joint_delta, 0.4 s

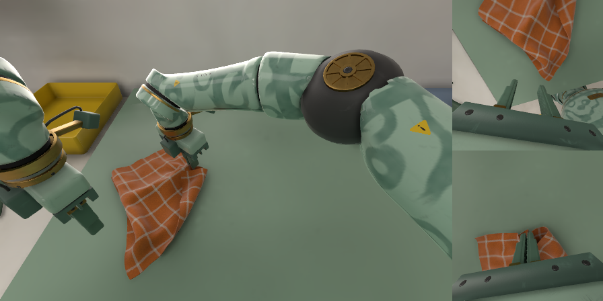R joints 114 -17 -120 54 -96 88 81, 559 86 887, 14 -12 -98, -64 -77 0, 2. L joints 140 57 -119 138 -102 94 13, 358 225 974, 0 0 -100, -54 -84 0, 42. Torso joints 248. Base. Head 0 44. Camera 187 0 1286, 72 0 -69, 0 -100 0

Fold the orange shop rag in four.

R518572488570482474550498 L485468506467506487447500 B500500500 E500501
